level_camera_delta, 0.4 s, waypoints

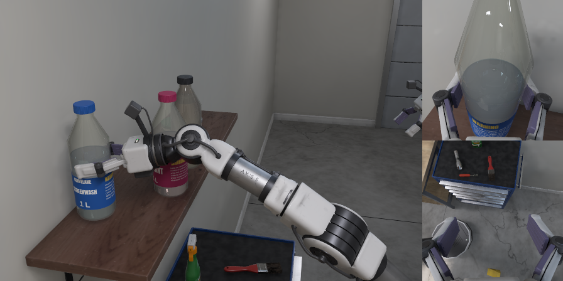R 633 511 1347, -64 77 5, 4 -3 100, 96. L -248 366 781, -98 18 2, 2 0 100, 75. Camera 2068, 0 38 93, 100 0 0

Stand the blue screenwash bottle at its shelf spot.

R501500500 L558499485500467500494
